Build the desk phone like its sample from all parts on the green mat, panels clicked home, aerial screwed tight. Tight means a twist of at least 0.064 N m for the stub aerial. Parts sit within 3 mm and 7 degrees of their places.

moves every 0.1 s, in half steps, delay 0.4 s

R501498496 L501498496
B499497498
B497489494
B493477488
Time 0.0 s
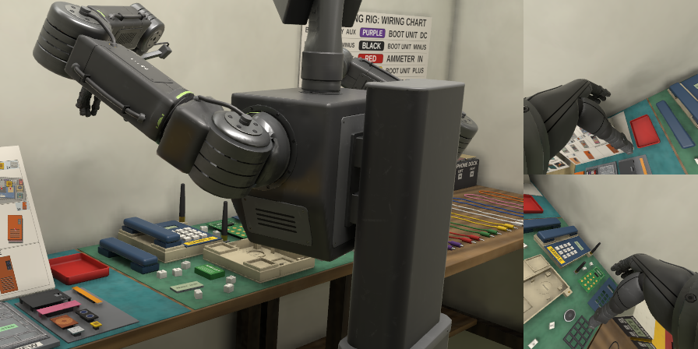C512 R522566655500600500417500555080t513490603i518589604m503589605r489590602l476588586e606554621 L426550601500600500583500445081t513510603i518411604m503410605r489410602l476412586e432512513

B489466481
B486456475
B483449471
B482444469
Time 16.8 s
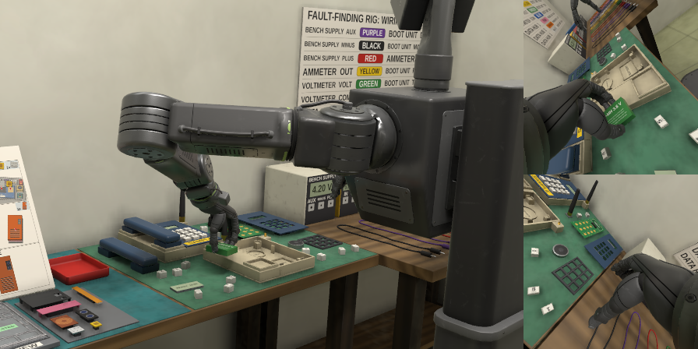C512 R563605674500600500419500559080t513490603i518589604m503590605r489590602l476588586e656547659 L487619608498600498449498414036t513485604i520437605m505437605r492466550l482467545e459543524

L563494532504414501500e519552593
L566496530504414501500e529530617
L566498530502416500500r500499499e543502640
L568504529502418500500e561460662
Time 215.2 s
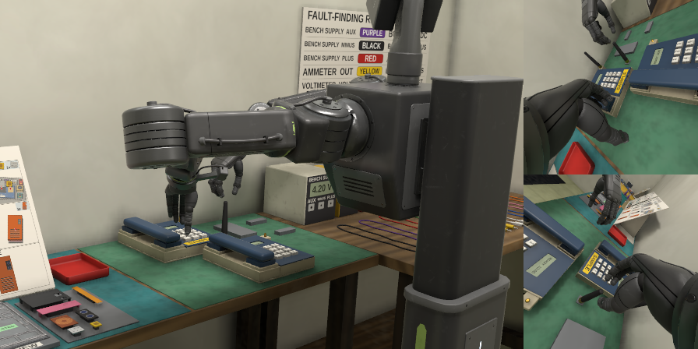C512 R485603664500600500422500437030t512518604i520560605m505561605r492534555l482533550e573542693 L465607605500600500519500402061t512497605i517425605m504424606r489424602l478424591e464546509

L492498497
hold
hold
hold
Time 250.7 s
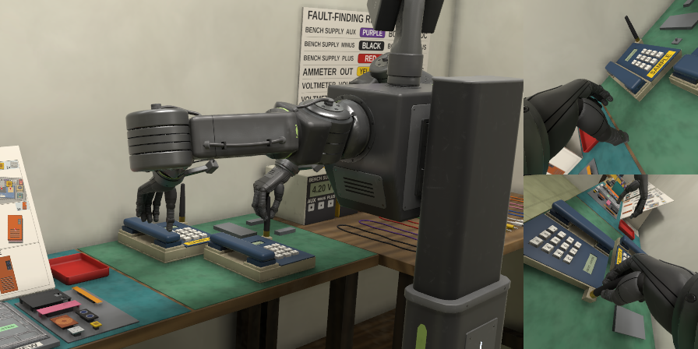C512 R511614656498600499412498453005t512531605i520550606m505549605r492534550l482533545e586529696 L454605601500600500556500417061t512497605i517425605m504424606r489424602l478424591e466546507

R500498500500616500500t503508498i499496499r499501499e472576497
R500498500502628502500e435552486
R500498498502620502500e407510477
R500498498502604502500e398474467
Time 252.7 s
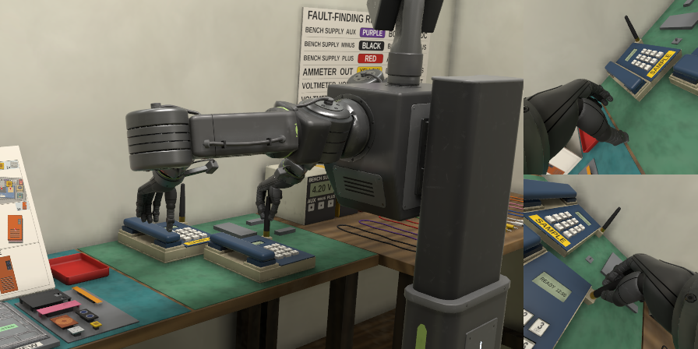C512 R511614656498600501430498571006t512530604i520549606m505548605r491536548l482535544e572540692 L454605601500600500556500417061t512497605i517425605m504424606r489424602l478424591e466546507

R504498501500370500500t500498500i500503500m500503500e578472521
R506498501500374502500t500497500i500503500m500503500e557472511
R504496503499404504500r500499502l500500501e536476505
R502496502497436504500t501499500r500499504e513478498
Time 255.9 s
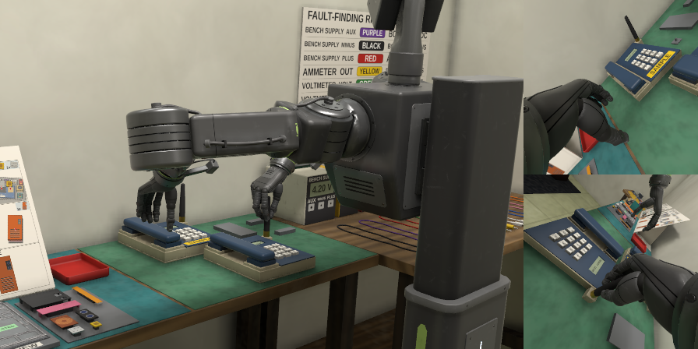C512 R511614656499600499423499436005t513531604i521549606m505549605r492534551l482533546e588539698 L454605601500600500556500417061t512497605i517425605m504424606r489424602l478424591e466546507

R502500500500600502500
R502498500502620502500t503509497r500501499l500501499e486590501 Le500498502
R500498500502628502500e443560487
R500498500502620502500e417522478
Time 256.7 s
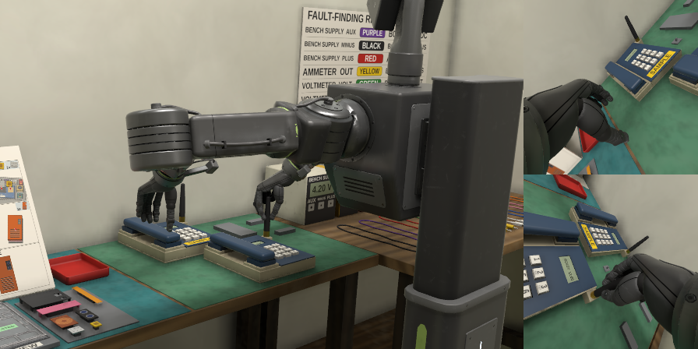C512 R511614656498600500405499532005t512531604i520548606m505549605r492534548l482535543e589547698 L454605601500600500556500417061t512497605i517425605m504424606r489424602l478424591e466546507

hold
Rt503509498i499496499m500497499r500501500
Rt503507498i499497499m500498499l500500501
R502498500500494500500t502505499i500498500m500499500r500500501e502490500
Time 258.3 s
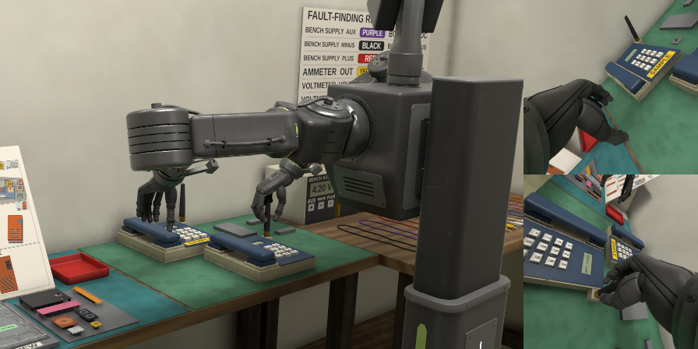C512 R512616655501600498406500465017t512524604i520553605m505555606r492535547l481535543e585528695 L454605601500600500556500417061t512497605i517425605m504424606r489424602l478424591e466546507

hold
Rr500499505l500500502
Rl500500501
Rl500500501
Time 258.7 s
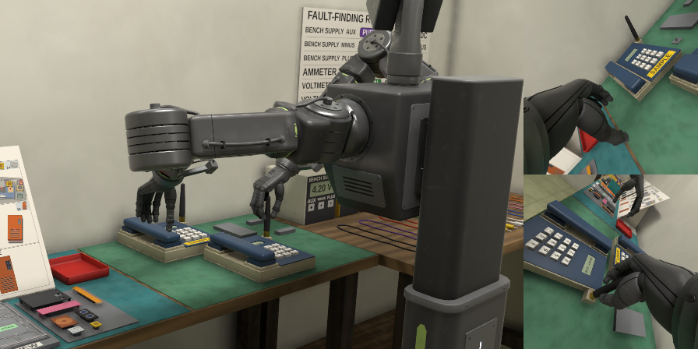C512 R511614656498600498412497453017t512524605i520554606m505554605r492535549l481535544e577516688 L454605601500600500556500417061t512497605i517425605m504424606r489424602l478424591e466546507

Rr500500502l500500501
Rl500500501
Rl501500503e500504502
Re502504502
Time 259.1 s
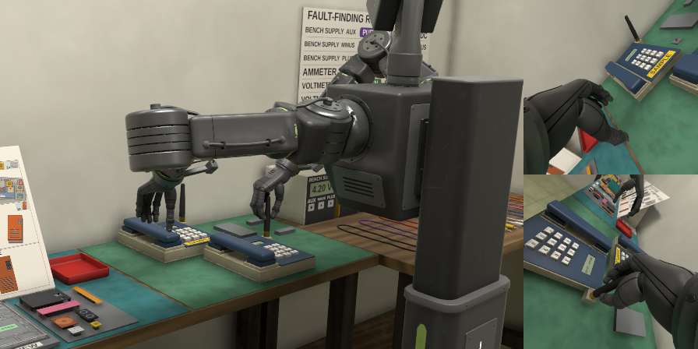C512 R511614656498600498412497453016t512525605i520554606m505554605r492533554l482533547e577516688 L454605601500600500556500417061t512497605i517425605m504424606r489424602l478424591e466546507

Re500504502
Re500502502
Re498502500
Re498502500
Re498500500
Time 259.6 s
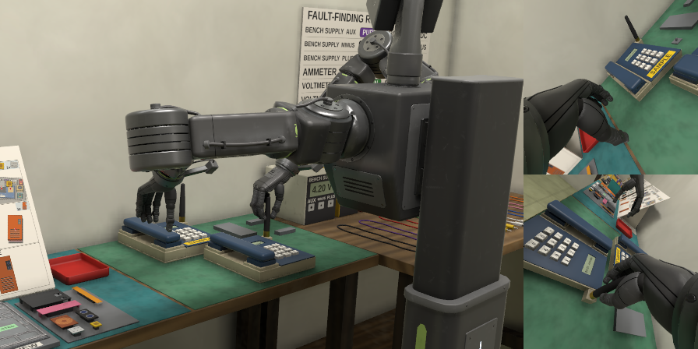C512 R511614656498600498412497453016t512525605i520554606m505554605r492533555l482533550e578516688 L454605601500600500556500417061t512497605i517425605m504424606r489424602l478424591e466546507

R505500497
hold
Re516522515
R502500498e531544528
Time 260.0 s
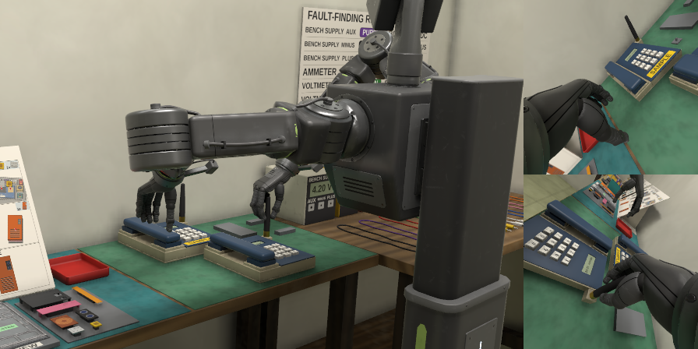C512 R511614656498600498412497453016t512525605i520554606m505554605r492533555l482533550e578517689 L454605601500600500556500417061t512497605i517425605m504424606r489424602l478424591e466546507

Re549572542
Re561596546
Re560606540
Re557612531
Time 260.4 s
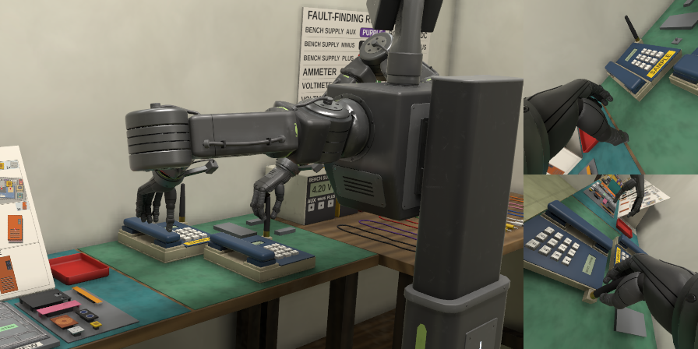C512 R511614656498600498412497453016t512525605i520554606m505554605r492533555l482533550e579518690 L454605601500600500556500417061t512497605i517425605m504424606r489424602l478424591e466546507

Re553614522
Re546612513 Le498498502
Re538610503
hold
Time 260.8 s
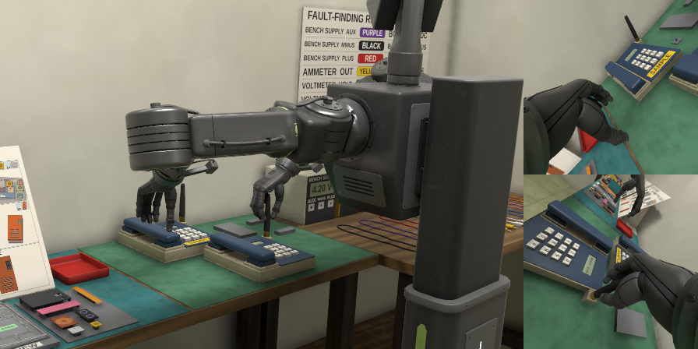C512 R511614656498600498412498453016t512525605i520554606m505554605r492533555l482533550e587531697 L454605601500600500556500417061t512497605i517425605m504424606r489424602l478424591e466546507

Re516544499
hold
hold
hold
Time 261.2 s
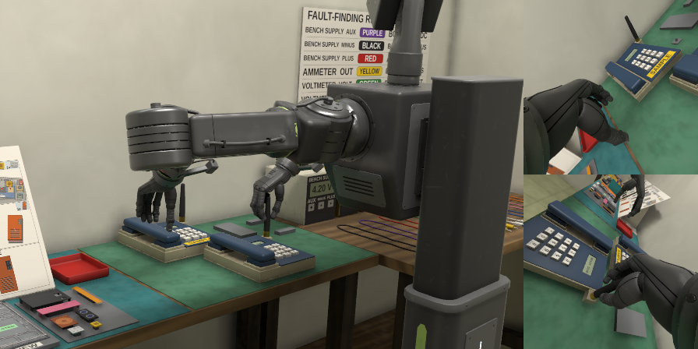C512 R511614656498600498412498453016t512525605i520554606m505554605r492533555l482533550e595549699 L454605601500600500556500417061t512497605i517425605m504424606r489424602l478424591e466546507

hold
R502498498500482500500
R502500500500460500500
R502500502502430500500
R502500500500406500500
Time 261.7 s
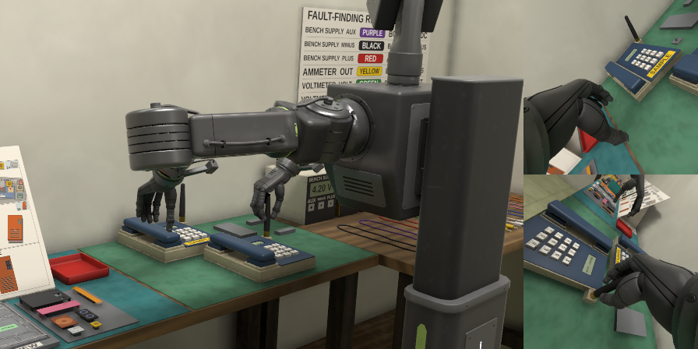C512 R511614656498600498412497453016t512525605i520554606m505554605r492533555l482533550e597555699 L454605601500600500556500417061t512497605i517425605m504424606r489424602l478424591e466546507

R500498500500390500500
R500496498498382500500t501500500
R500496498498380502500e409512475
R500496498498382500500t500504500i500496500m500497500e400482471
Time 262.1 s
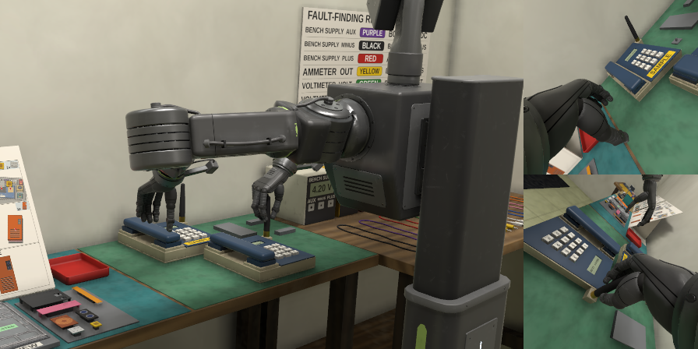C512 R511615656499600499426498433016t512525605i520554606m505554605r492533555l482533550e596555699 L454605601500600500556500417061t512497605i517425605m504424606r489424602l478424591e466546507

R500498498500400500500t500506500i500494500m500495500e405464472
R500498498500422500500t500506500i500494500m500495500
R502498500502452500500i500494500m500494500
R502498500502480500500t500501499i500493499m500499499
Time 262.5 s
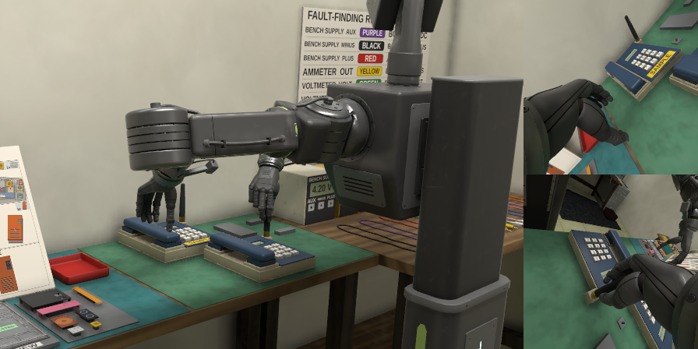C512 R511615656500600498483498402016t513525605i520554606m505553605r492533555l482533550e585559696 L454605601500600500556500417061t512497605i517425605m504424606r489424602l478424591e466546507

R504498501502518500500t499507498i499497499m500498499
R504500501502556500500t500512496i498497498m500496497r500500498l500500498e541496518
R504500501500594500500t500510497i498498498m500496498
R504500501500622500500t500508498i499498499m500497499r500500497l500500498e595476534
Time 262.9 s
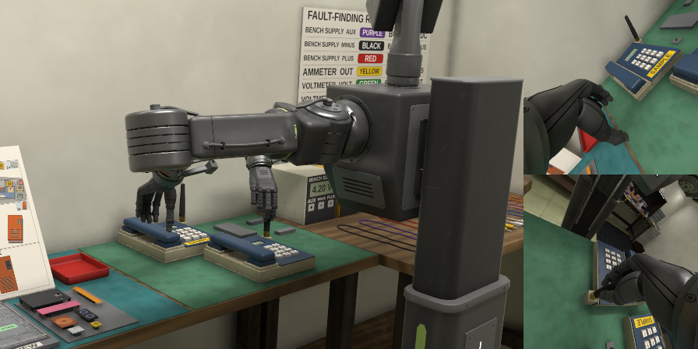C512 R510614656501600497525497403007t513528606i521547606m505548606r492533555l482533550e573555692 L454605601500600500556500417061t512497605i517425605m504424606r489424602l478424591e466547507

R504498501500636500500i499497499l500500498
R504498501500640502500t501508497i499496498m500496498r500500498
R504498501500630502500t501509497i499495498m500495497r500500498l500500498
R504498499497618504500i499494498m500494497r500500498e537454507
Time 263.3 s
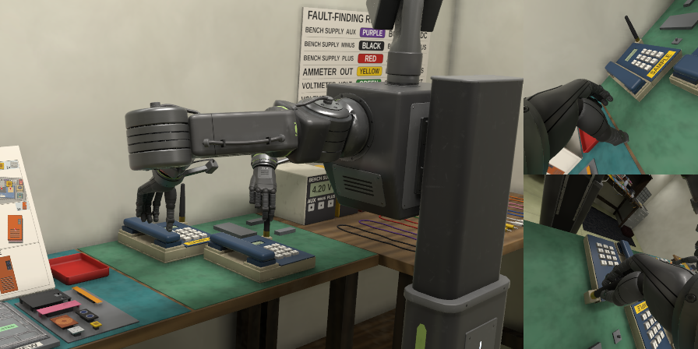C512 R511615656501600498492498400005t513530605i520547605m505549605r492533553l482533548e578554695 L454605601500600500556500417061t512497605i517425605m504424606r489424602l478424591e466546507

R505498497497608504500t500507498r500500498l500501498
R505500497497612504500
R503498496499622504500
R502498498501634504500m500494498r499501499l500501499
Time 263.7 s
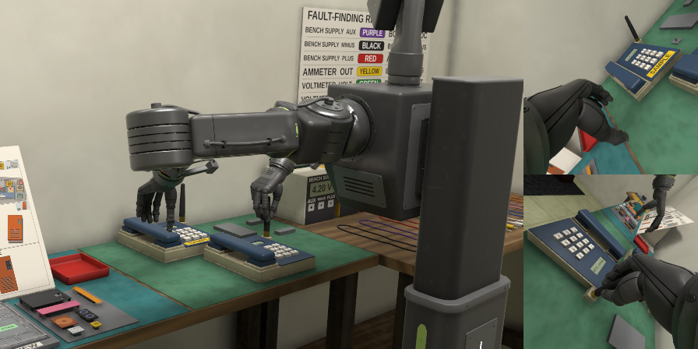C512 R511615656500600500425500434005t513531604i521549605m505550605r492533551l482533546e591547699 L454605601500600500556500417061t512497605i517425605m504424606r489424602l478424591e466546507

R500498500501644504500e436556484
R498498498501644504500e389492475
R499498496501638504500t503507498r500501499l500500499e337388449 Le498500502
R500498498504634503500e308320407
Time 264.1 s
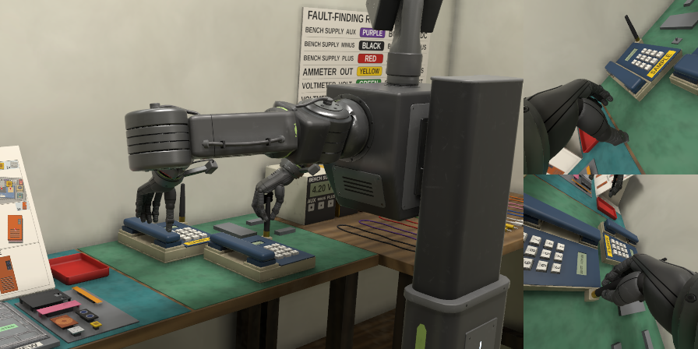C512 R511615656500600499400500492005t511531604i521547605m506551606r492533549l482534545e595548699 L454605601500600500556500417061t512497605i517425605m504424606r489424602l478424591e466546507

R502498502506640501500e311308369
R503496505507646497500e340352352
R503496505507650497500e375410361
R504496503504640499500e411450386
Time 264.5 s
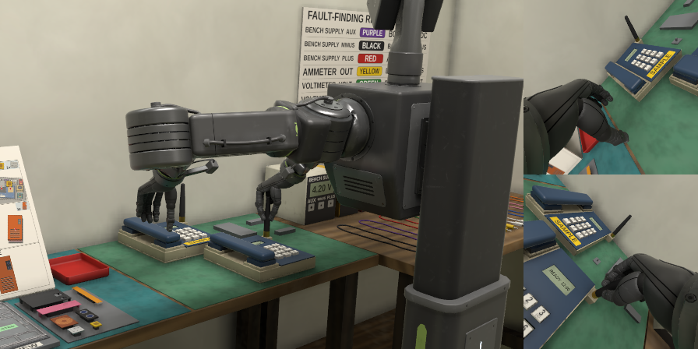C512 R511615655498600499425500566005t511532604i521547605m506551606r491535548l482535544e580550696 L454605601500600500556500417061t512497605i517425605m504424606r489424602l478424591e466546507

R504496503502622500500t503508498m499492497r500501500e437474413
R502496500502588500500e460488442
R502496500502550500500
Rt504510497i499498499m499494497
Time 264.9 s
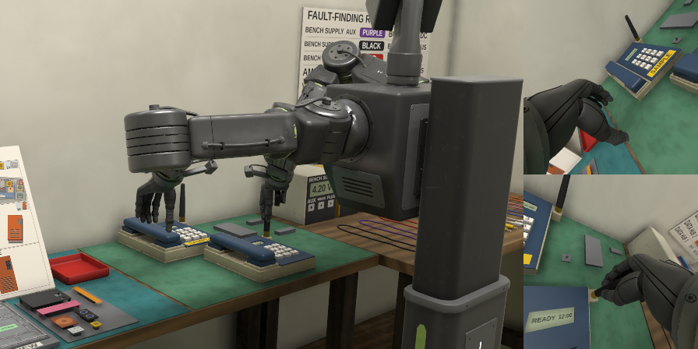C512 R510615655499600502496498600005t513531604i521547605m506550606r492535548l482535543e553524675 L454605600500600500556500417061t512497605i517425605m504424606r489424602l478424591e466546507

R504498499500506500500t504507498i499499500m500495498
Rt504508498r500500501l501500501
Ri499497499
R504498501500496500500t503507498i499497499m499496498
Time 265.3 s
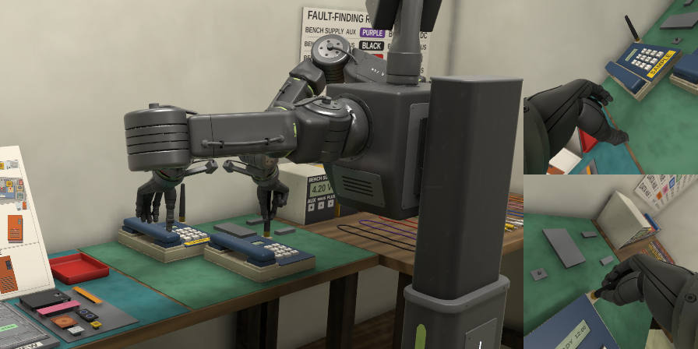C512 R510615656500600503543497590005t512530605i521546605m505549606r492536548l482535543e545520664 L454605601500600500556500417061t512497605i517425605m504424606r489424602l478424591e466546507

R504498501500480500500t501502499i500499499m500498499r500500499l500500499e505502507
R504500501500456500500t500499500i500501500m500501500e514504521
R504500501500424500500t500499500i500502500e528512544
R504500499500396500500t500499500i500502500m500502500
R504500499500380500500t500498500i500503500m500503500e542478538
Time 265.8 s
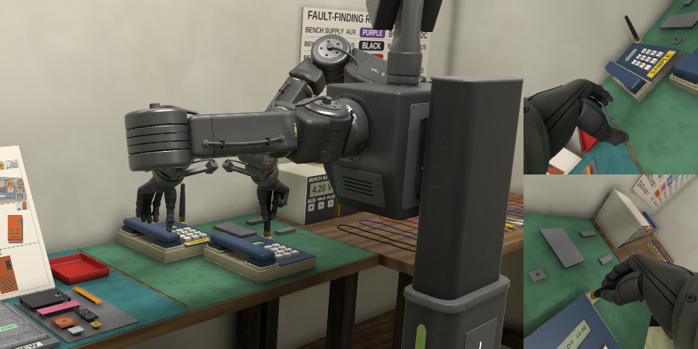C512 R510615656500600503544498590005t512530605i520547605m505549606r492536549l482535544e545520664 L454605601500600500556500417061t512497605i517425605m504424606r489424602l478424591e466546507

R504500499500372500500t500496500i500505500m500505500r500500501l500500501e557484553
R505500497500370500500t500496499m500502500l500499503e584516587
R507500497500372502500t500498499r500499505l500499502e601534600
R506500499500390502500t500500499i499501500r500500504l500499504e601540592
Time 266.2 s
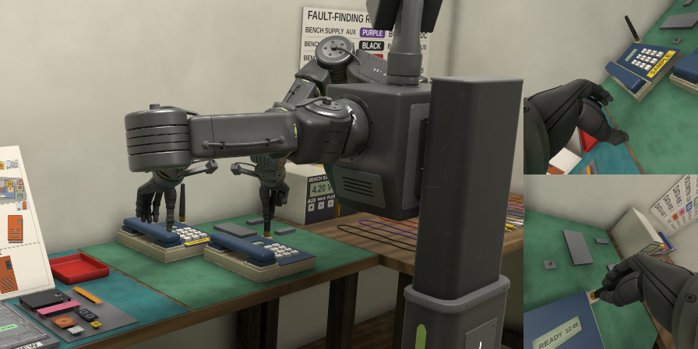C512 R510615656500600502510498599009t513528605i521549605m505551606r492536548l482535543e549521669 L454605601500600500556500417061t512497605i517425605m504424606r489424602l478424591e466546507

R506498501500414502500t500501500r500499502e587536569
R504498499500446502500r500500502
Rl500500501
Rl500500501
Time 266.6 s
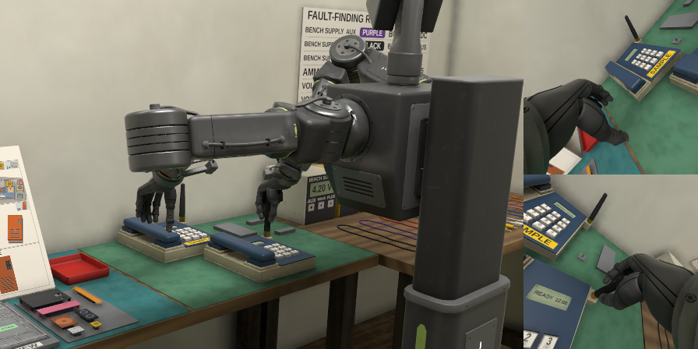C512 R511615655499600502441498581017t512524604i521553605m505554606r492535550l482534545e560521680 L454605601500600500556500417061t512497605i517425605m504424606r489424602l478424591e466546507

R502500500r500500502
Rl500500501
Rr500499502l501499501
hold
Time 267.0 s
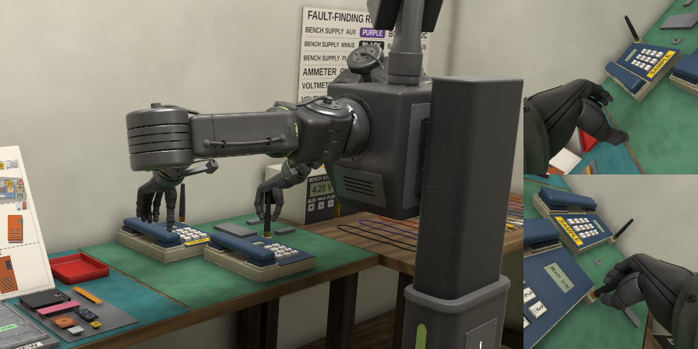C512 R511615655498600501415498552016t513525604i520554605m505554606r492535553l482534548e571525689 L454605601500600500556500417061t512497605i517425605m504424606r489424602l478424591e466546507

hold
hold
hold
R502498500
R502498502
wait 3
R502500498498500498500t500503500i500497500m500496500e502508502
